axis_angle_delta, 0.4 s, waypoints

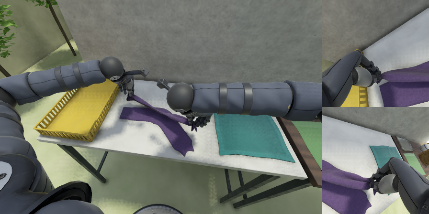R 472 32 100, 0 0 -100, 86 -52 0, 0, tips 15 38 126, 22 51 126, 2 50 125, -12 47 122, -27 49 109. L 528 339 100, 0 0 -100, -93 -36 0, 0, tips 15 -39 125, 21 -51 126, 5 -51 125, -13 -47 122, -28 -49 109. Base. Camera 123 30 531, 63 25 -74, 36 -93 0

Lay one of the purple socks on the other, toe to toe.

right position: -4.7 1.0 -6.0; rotation: -0.22 0.97 -0.11 0.4; thumb: 0.5 4.0 -2.1; index: -0.3 -2.2 -1.0; middle: 0.3 -1.0 -0.5; ring: 0.0 0.0 0.0; little: -0.1 0.1 0.0
left position: -4.6 0.9 -6.0; rotation: -0.22 0.92 -0.31 0.3; gripper: 0.1; thumb: 0.5 -4.0 -2.2; index: -0.2 2.3 -1.1; middle: 0.0 1.0 -0.5; ring: 0.0 0.0 0.0; little: 0.0 0.0 0.0
base: 0.0 0.0 0.0
